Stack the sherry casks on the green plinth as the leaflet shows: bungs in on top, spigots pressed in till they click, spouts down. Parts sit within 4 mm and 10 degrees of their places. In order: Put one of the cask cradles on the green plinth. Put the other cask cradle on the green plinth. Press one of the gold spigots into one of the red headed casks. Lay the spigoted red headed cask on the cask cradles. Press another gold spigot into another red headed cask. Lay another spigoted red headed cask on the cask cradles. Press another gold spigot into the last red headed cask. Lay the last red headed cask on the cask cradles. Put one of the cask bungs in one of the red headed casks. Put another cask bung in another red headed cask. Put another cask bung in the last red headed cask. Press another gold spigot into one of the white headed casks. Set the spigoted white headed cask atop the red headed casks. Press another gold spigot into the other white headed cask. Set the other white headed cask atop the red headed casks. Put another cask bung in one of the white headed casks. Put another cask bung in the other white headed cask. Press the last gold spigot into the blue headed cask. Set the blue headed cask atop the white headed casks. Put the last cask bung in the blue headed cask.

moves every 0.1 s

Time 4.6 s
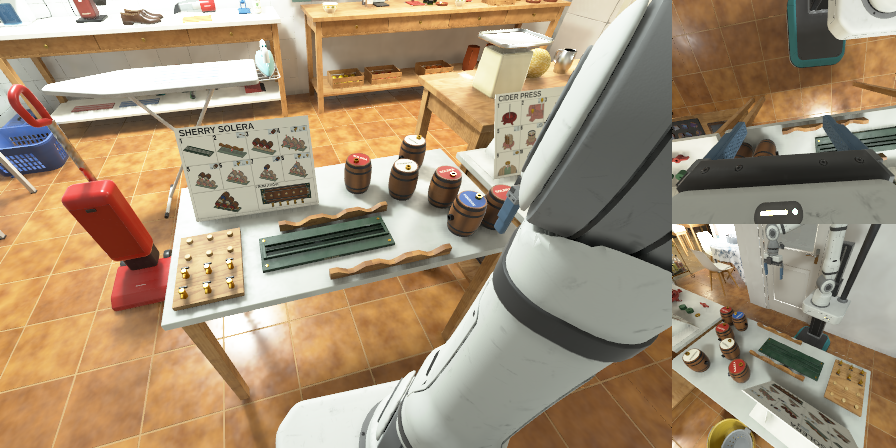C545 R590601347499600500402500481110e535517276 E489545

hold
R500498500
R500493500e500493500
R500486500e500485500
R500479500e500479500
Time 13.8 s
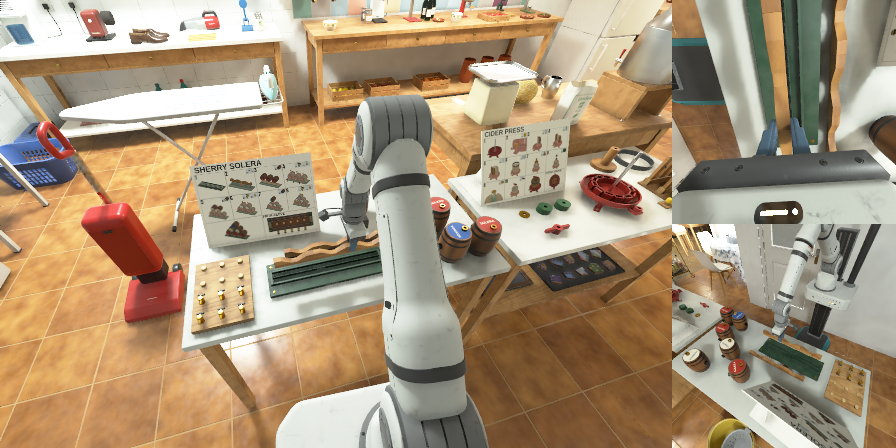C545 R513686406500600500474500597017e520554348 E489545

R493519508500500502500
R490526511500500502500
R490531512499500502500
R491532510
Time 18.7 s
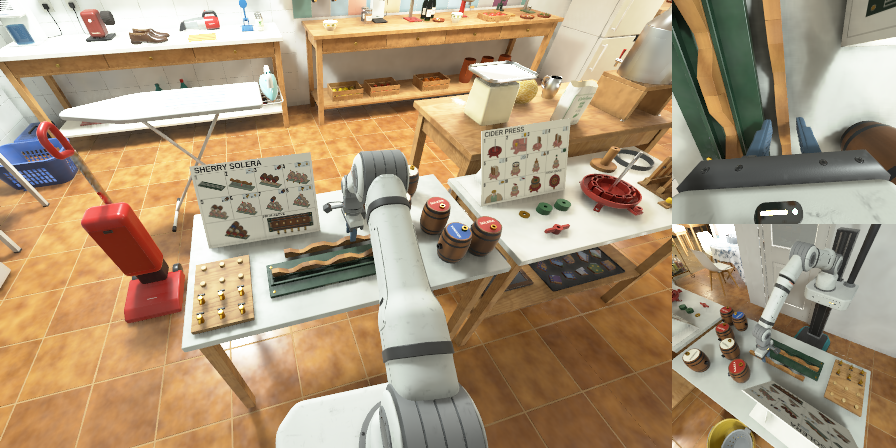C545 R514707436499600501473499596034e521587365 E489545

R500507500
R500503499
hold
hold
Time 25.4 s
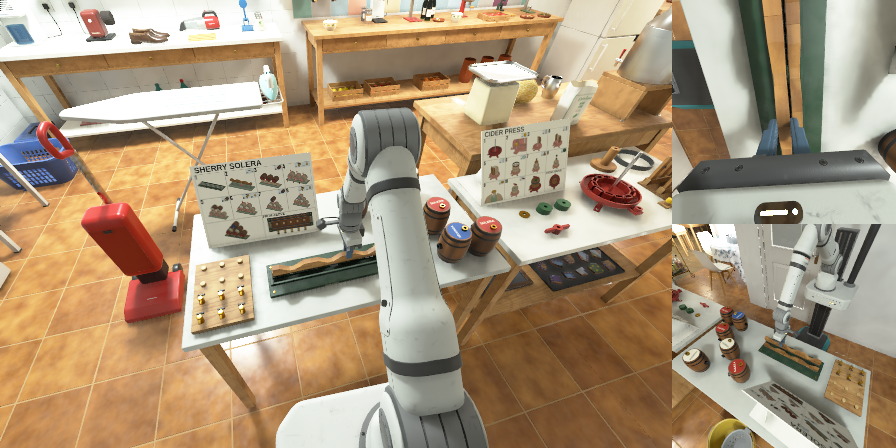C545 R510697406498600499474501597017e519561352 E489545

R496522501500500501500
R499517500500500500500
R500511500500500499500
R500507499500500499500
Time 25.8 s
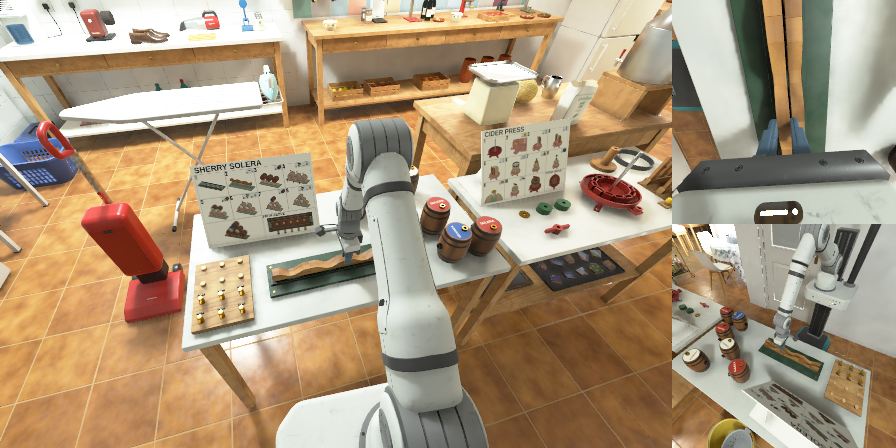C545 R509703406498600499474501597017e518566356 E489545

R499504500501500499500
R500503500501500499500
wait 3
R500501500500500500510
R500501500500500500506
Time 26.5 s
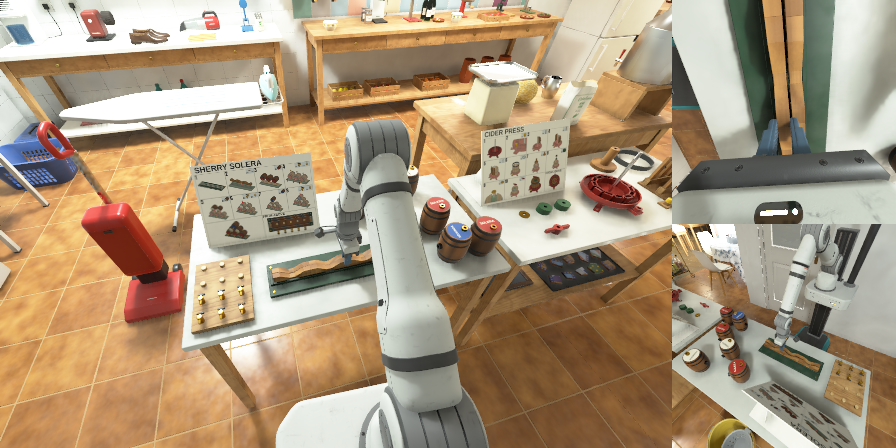C545 R509704406500600500474500597017e517567356 E489545

hold
hold
hold
hold
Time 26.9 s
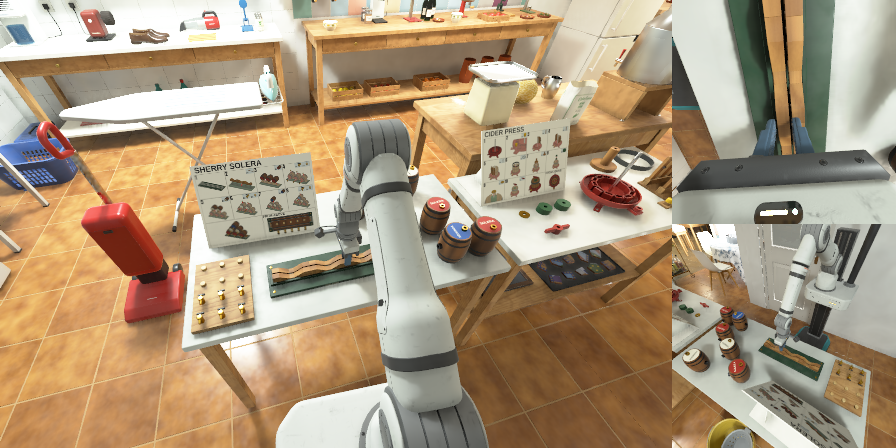C545 R509704406500600500474500597023e517567356 E489545

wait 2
R500498500
R499495500
R497487498500498499500
R492480496500495499511
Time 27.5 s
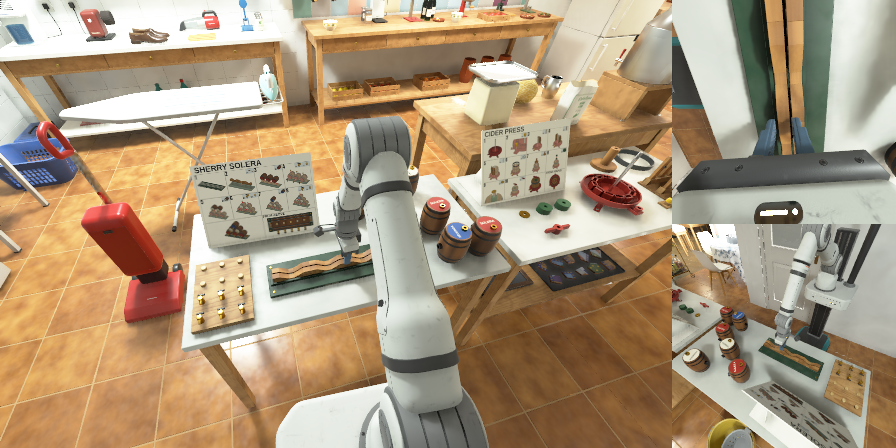C545 R508701406501600500472500596023e517565355 E489545

R480478490501489499500
R468481484502482499500
R455488477503475498500
R447495473504470498500
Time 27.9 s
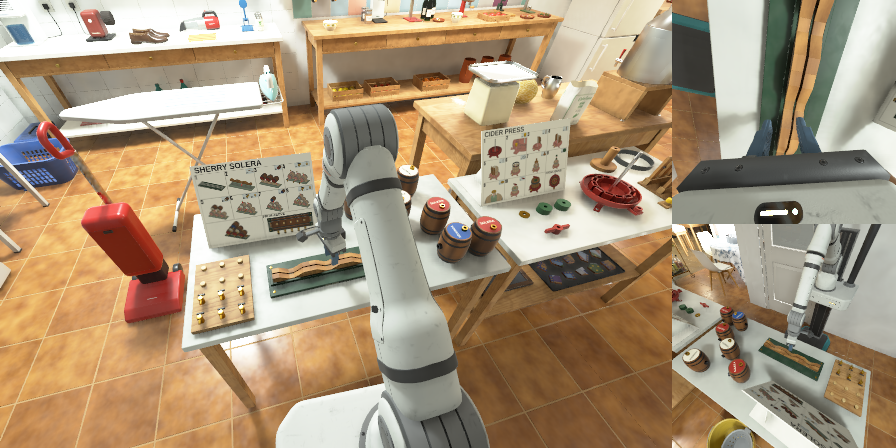C545 R494695399502600503447498585034e509558349 E489545

R442500470504467498500
R441500470504467498500
R441500469504467498500
R441500469504467498500
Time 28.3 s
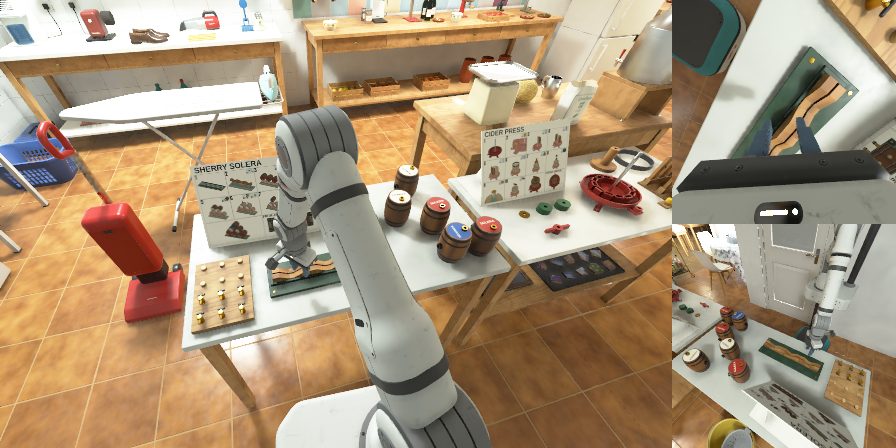C545 R470695387502599511414496551034e494556340 E489545

R441500470504466498500
R440499470504467498500
R440500470504467498500
R442500470504468498500
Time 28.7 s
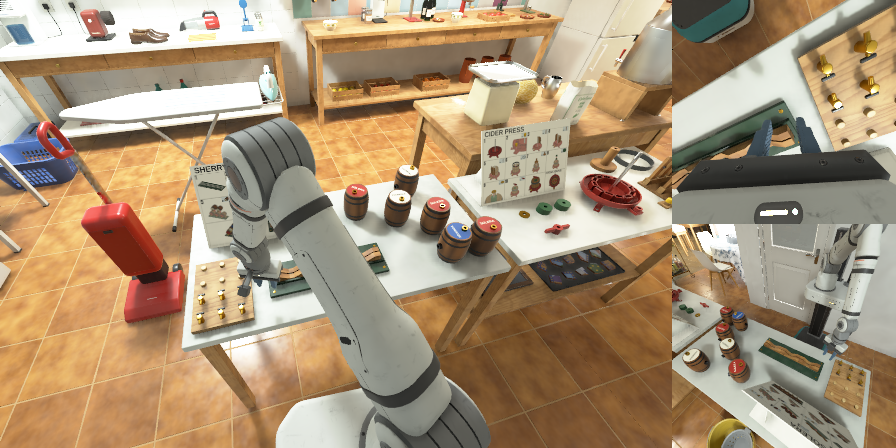C545 R449695376500599516401498512034e479556330 E489545

R448500473504471498500
R457500477503476499500
R471500484502483499500
R483500491501490500500
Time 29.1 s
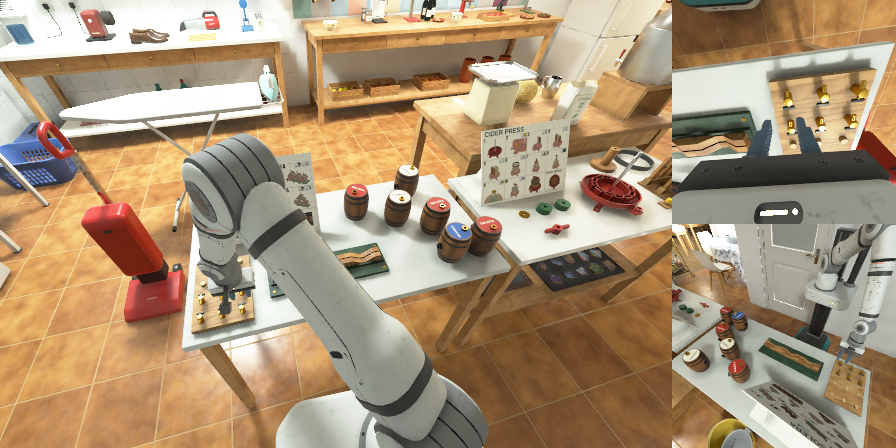C545 R430695366496598521403501476034e470557323 E489545

R493500496
hold
R500500500500500500500
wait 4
R500503499
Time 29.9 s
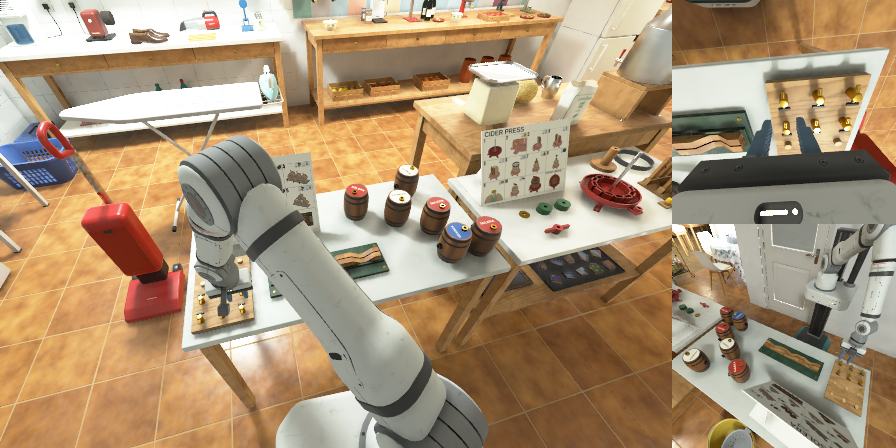C545 R429695365495598521403501474034e469557322 E489545

R500507498
R500513497
R500517496499500500500
R501519496
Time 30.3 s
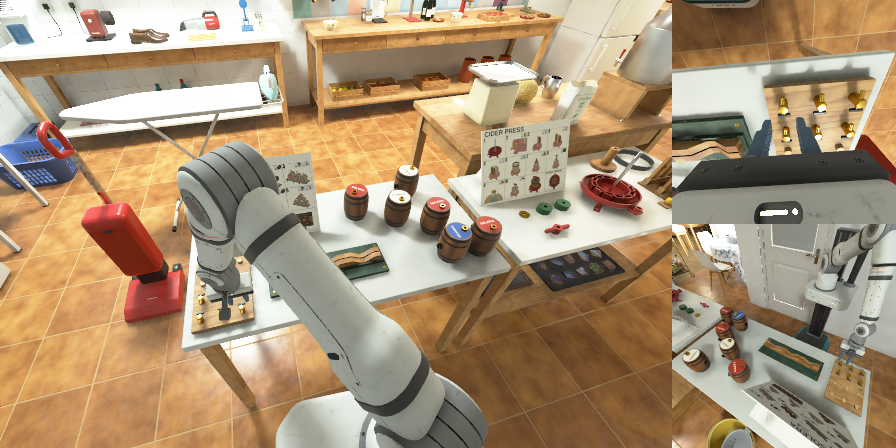C545 R429700364495598520403500474034e467560323 E489545

R501517497499501501500
R500512499
R500506500
R500502500
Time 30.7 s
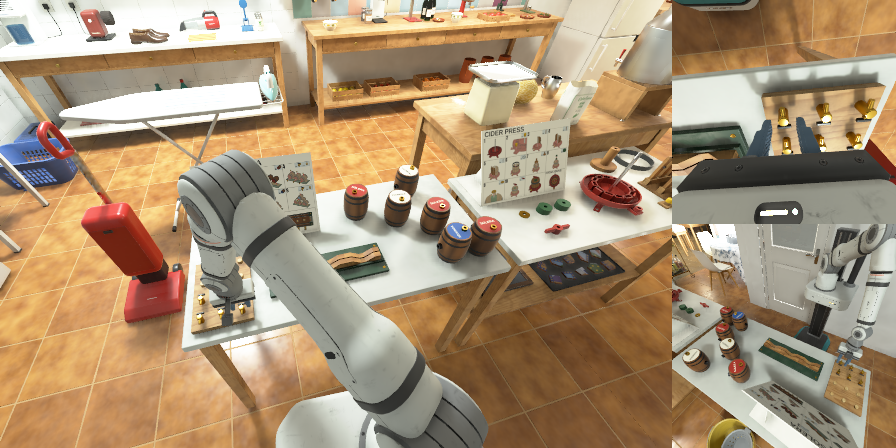C545 R429705364494598519403499475034e465564325 E489545

hold
hold
R500500500500500500466
hold
hold
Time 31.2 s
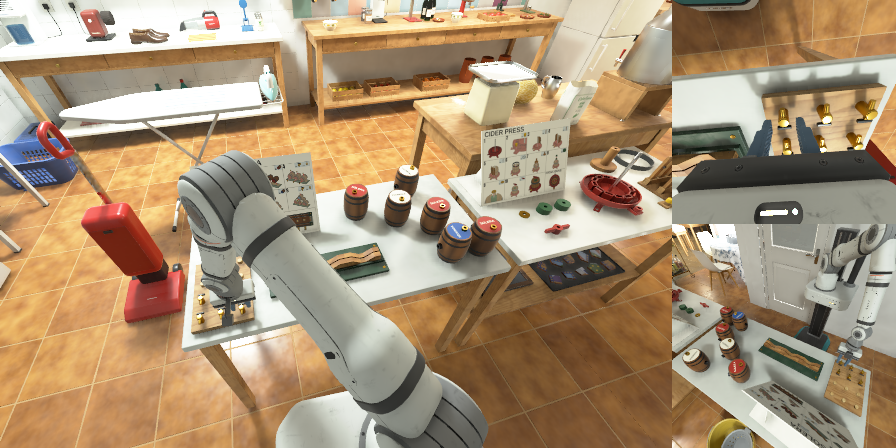C545 R429705364494598519403499475029e465564325 E489545

hold
hold
hold
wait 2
R500498500
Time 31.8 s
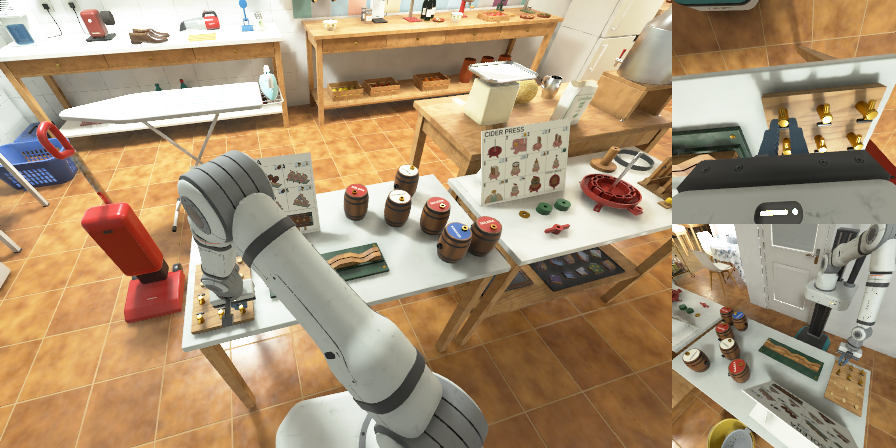C545 R429705364494598519403499475014e465564325 E489545

R500497500
R500492500
R501487500
R506481500
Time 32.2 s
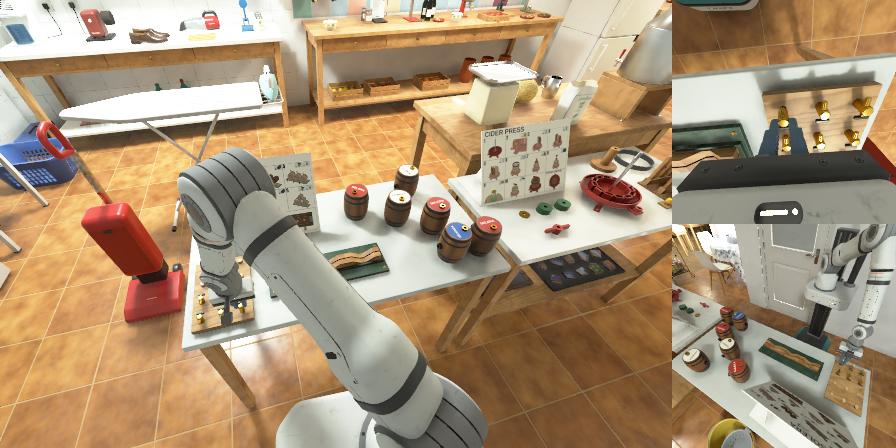C545 R429702364494598519403499475014e466562324 E489545

R513477500500501502500
R525475501499503505500
R538476502498505507500
R549479503500507508500
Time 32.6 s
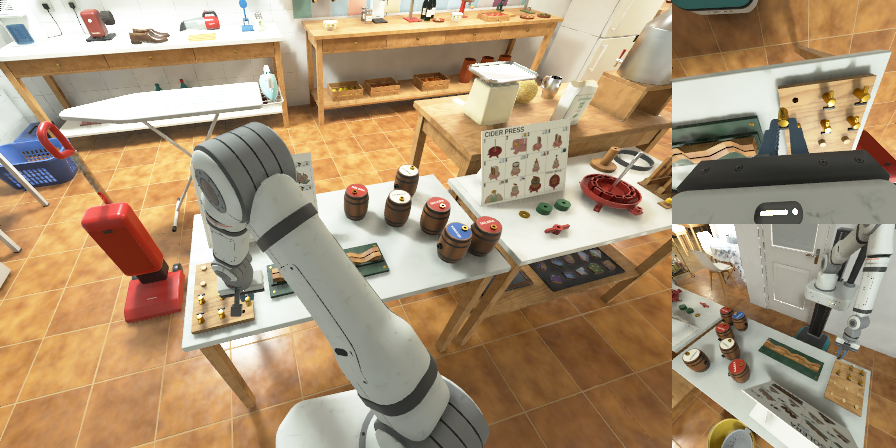C545 R438693364489598519403493478014e476552323 E489545

R554482504502509509500
R550485504503508508500
R544487505504508506500
R540488506505508504500
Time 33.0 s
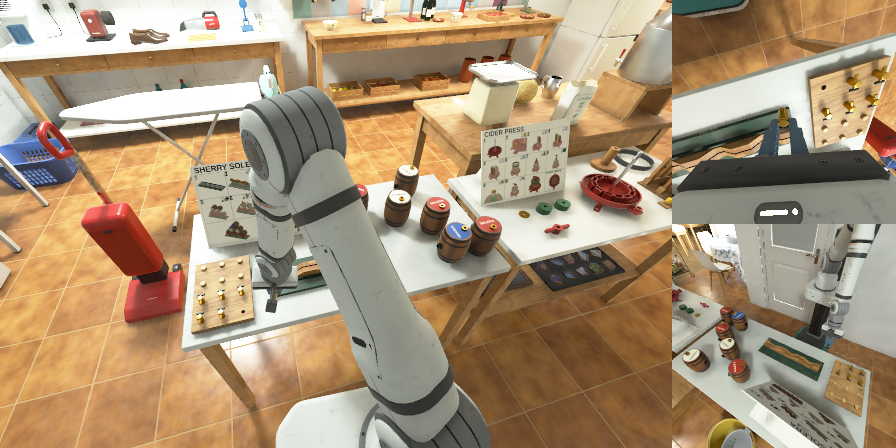C545 R458686366480595524402483489014e490543325 E489545

R546486508507509503500
R556484510508511502500
R561482511509513501500
R561482512509514500500
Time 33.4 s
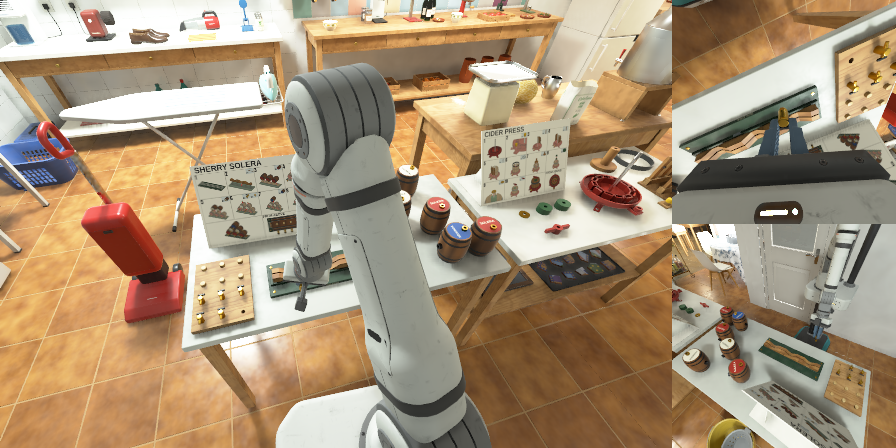C545 R480680370482591537402480502014e503537324 E489545

R555484511508512499500
R547486509506511499500
R533490506504508499500
R519494504503505499500
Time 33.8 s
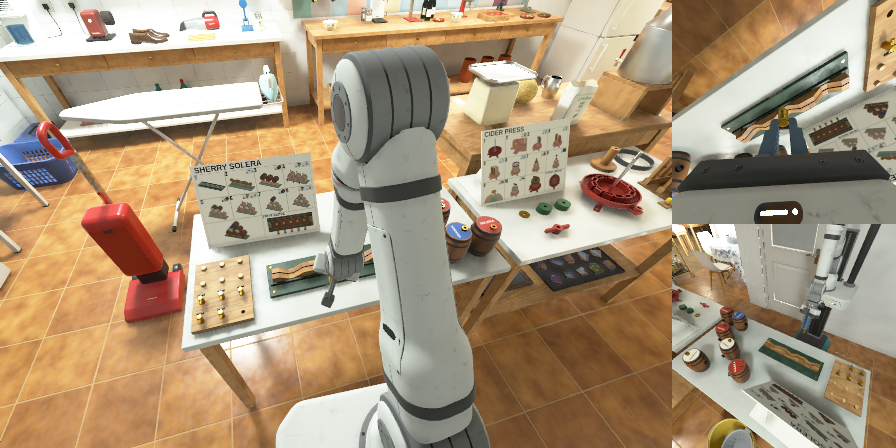C545 R499674373489588547403480515014e513533322 E489545

R508498502
hold
R500499500
hold
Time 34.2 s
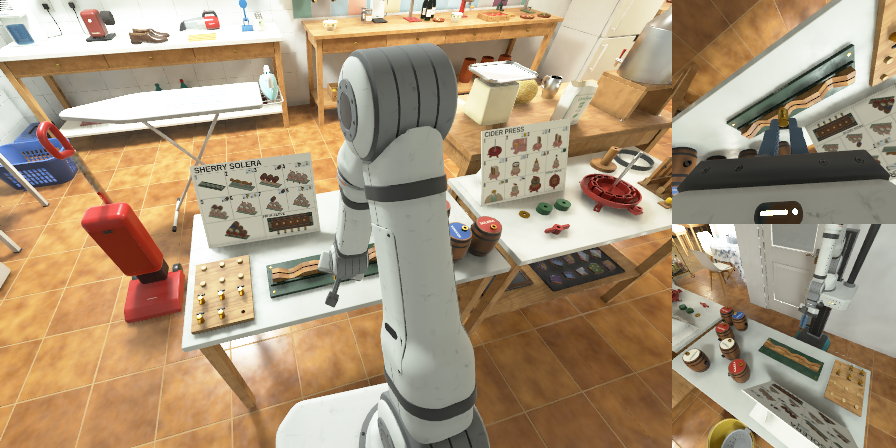C545 R501674374490587548403480516014e514532322 E489545

hold
R500500500
B501500500
B505500502
B512500505
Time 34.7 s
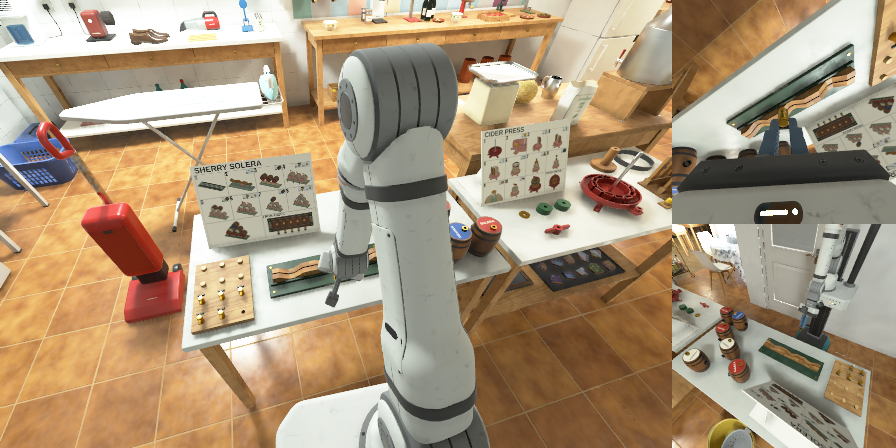C545 R501674374490587548403480516014e514532322 E489545

B519500508
B525500513
B531501518
B537501521
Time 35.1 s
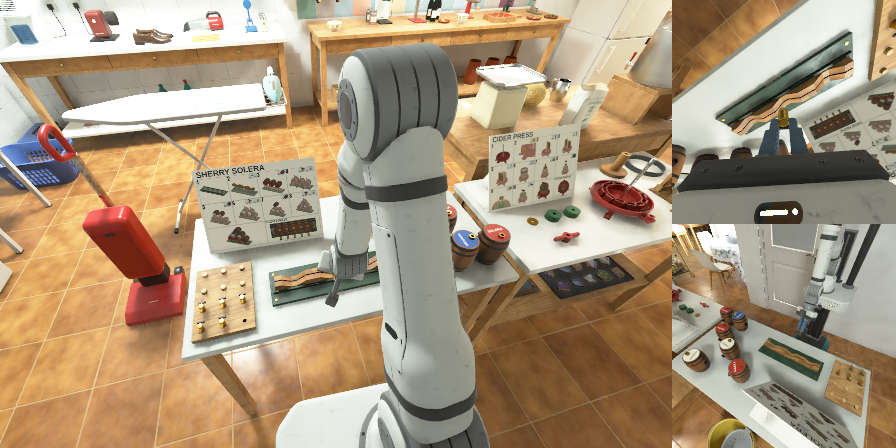C545 R501674374490587548403480516014e514532322 E489545

B542502523
R499501501 B547502524
B550502526
B552502526
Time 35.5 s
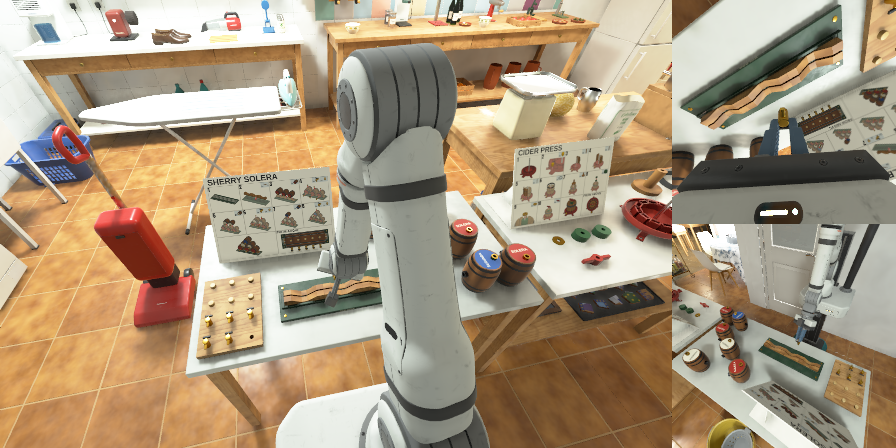C545 R501674374490587548403480516014e514533322 E489545

B553503527
B554504526
B553504524
B551504520
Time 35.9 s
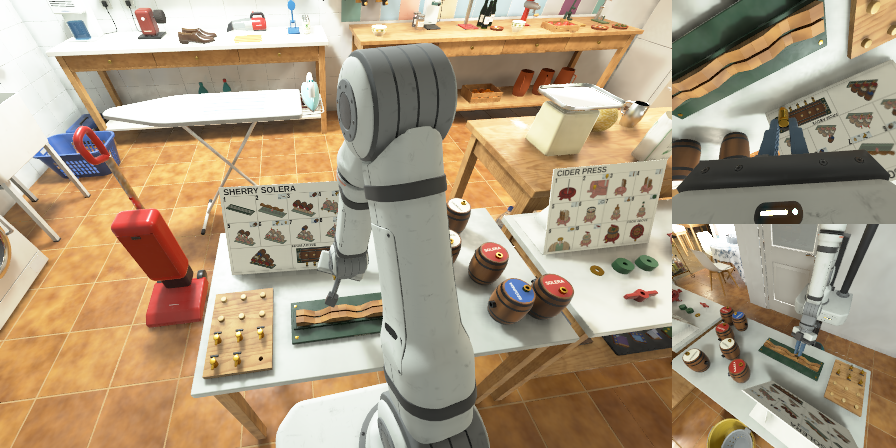C545 R501674374490587548403480516014e514533322 E489545

B548504516
R501499499 B545505512
B541505509
B536505505
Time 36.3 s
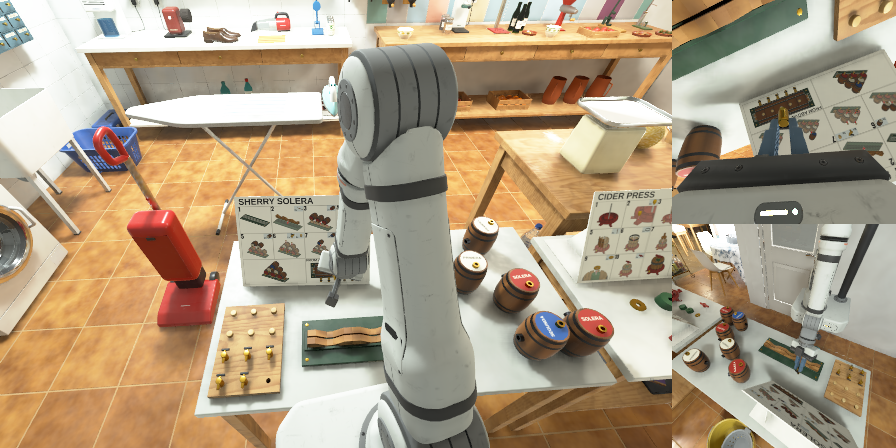C545 R501674374490587548403480516014e514532321 E489545

B530505501
B524506498
B518506496
B511506495
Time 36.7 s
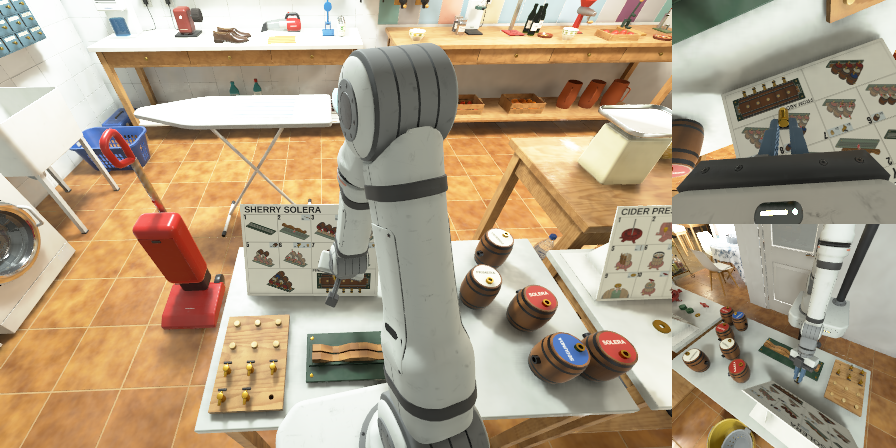C545 R501674373490587548403480516014e514532322 E489545

R500499499
hold
hold
hold
